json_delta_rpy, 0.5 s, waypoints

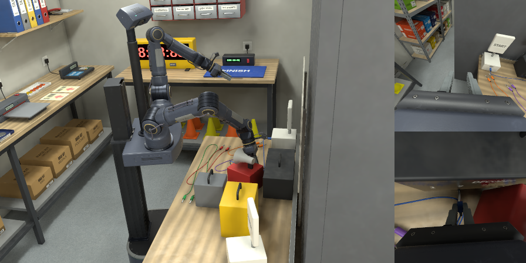R 576 -251 854, 26 -31 -91, -24 -94 25, 12. L 484 342 1149, 82 -7 -57, -9 -100 0, 32. Base. Camera 344 -2006 1957, -3 89 -45, 100 0 -8

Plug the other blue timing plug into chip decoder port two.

{"right": {"position": {"x": 9.4, "y": -3.0, "z": 0.5}, "grip": 0.00}, "left": {"position": {"x": -0.1, "y": 0.0, "z": 0.5}}, "base": {"forward": 0.0, "left": -0.1, "turn_left": 0.0}}
